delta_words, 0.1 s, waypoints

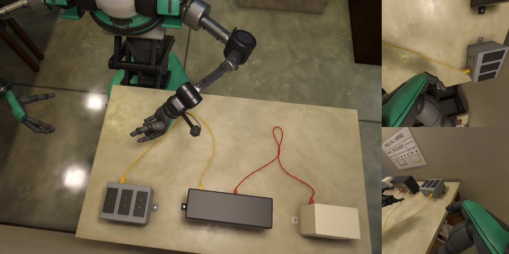R -473 859 385, 79 59 16, 9 15 -98, 96, tips 15 -12 123, 21 106 124, 4 106 125, -13 107 122, -28 104 102. L -171 846 291, -91 10 -40, -7 -99 -7, 41, tips 15 -8 124, 15 -86 125, 6 -44 74, -10 -41 66, -22 -39 60. Base. Camera 1027, 0 93 36, 100 0 0

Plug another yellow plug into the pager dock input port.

done
